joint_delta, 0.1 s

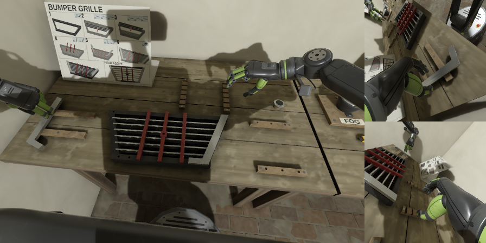R joints 75 47 -84 75 141 -53 -77, 552 -143 114, 8 41 -91, 17 89 42, 56, tips 15 11 124, 23 82 125, 6 82 125, -10 40 66, -22 39 60. L joints 61 78 -67 61 -63 84 65, 410 559 58, 17 15 -97, 0 99 15, 38, tips 15 -20 125, 24 -73 126, 6 -73 125, -10 -41 66, -22 -39 60. Torso joints 445. Base. Head 6 55. Camera 95 9 543, 57 6 -82, 11 -99 0

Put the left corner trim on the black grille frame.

Rt500500500i500500500m500500500r500500500l500500500 L490498497498505490493499t500500500i500499500r500500500l500501500 B500500500
